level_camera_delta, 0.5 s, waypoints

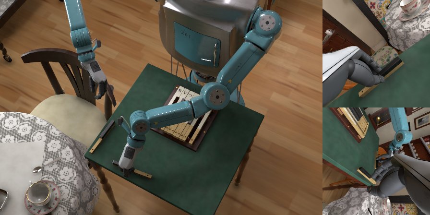R -318 1484 903, -23 91 -34, 66 -11 -74, 22, tips 15 28 124, 21 65 125, 4 65 125. L -188 1577 624, 0 100 0, 39 0 92, 7, tips 15 -35 125, 21 -57 126, 4 -57 125. Base. Camera 2406, -4 87 49, 100 4 0

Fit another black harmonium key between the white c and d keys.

R500500500t500500500i500500500m500500500 L511443507500509500493t500485495i499507498m500507497
